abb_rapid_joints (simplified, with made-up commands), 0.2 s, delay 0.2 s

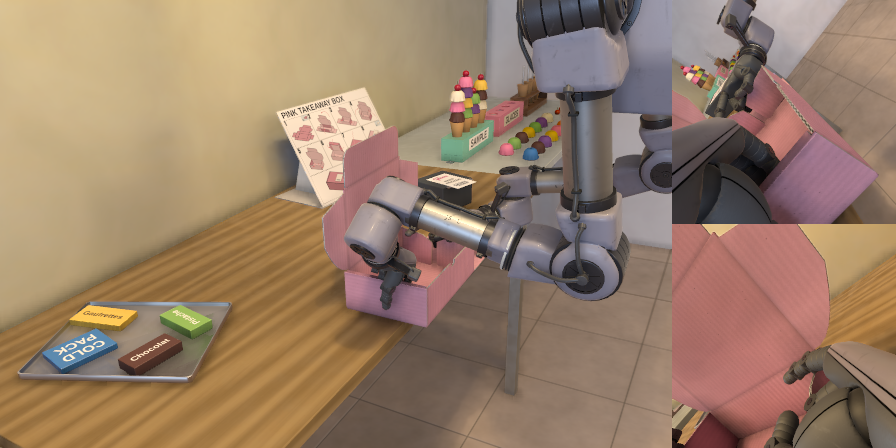R joints -20 12 102 96 -48 -11, 355 -100 850, 2 98 -21, 100 -2 1, 16, tips 24 44 94, 26 110 121, 5 40 64, -11 38 58, -27 36 54. L joints -12 -8 117 35 -92 -92, 346 115 828, 25 -10 -96, 2 100 -9, 28, tips 15 -25 125, 22 -68 125, 5 -68 125, -11 -39 66, -27 -38 59. Torso joints 518. Base. Camera -138 1013 1387, 52 -77 -37, -84 -53 -6
T_ROB_R: MoveAbsJ [-19.9,11.6,101.6,95.7,-48.2,-10.8], v10, fine, tool0;
T_ROB_R: g_MoveTo 15.7;
T_ROB_R: Set_thumb [24.3,44.5,94.0];
T_ROB_R: Set_index [26.4,109.8,120.7];
T_ROB_R: Set_middle [5.0,40.5,64.2];
T_ROB_R: Set_ring [-11.3,37.7,58.3];
T_ROB_R: Set_little [-26.8,36.0,54.0];
T_ROB_L: MoveAbsJ [-11.9,-7.9,117.0,35.4,-92.5,-92.4], v10, fine, tool0;
T_ROB_L: g_MoveTo 27.7;
T_ROB_L: Set_thumb [14.9,-25.2,124.6];
T_ROB_L: Set_index [22.4,-68.1,124.9];
T_ROB_L: Set_middle [5.0,-67.7,124.8];
T_ROB_L: Set_ring [-11.2,-39.0,65.8];
T_ROB_L: Set_little [-27.1,-37.7,59.2];
Set_torso [518.1];
Set_base [0.0,0.0,0.0];

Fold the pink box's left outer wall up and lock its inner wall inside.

T_ROB_R: MoveAbsJ [-20.1,11.8,101.7,96.3,-48.1,-11.2], v20, fine, tool0;
T_ROB_R: g_MoveTo 15.5;
T_ROB_R: Set_thumb [23.8,44.0,94.4];
T_ROB_R: Set_index [26.5,109.7,120.8];
T_ROB_R: Set_ring [-10.9,37.7,58.2];
T_ROB_R: Set_little [-27.3,35.9,54.0];
T_ROB_L: MoveAbsJ [-12.1,-7.7,114.3,35.2,-90.6,-93.8], v60, fine, tool0;
T_ROB_L: Set_thumb [15.0,-25.3,124.7];
T_ROB_L: Set_index [22.6,-67.5,125.0];
T_ROB_L: Set_ring [-11.3,-40.0,71.8];
T_ROB_L: Set_little [-27.3,-37.6,59.5];
Set_torso [517.1];
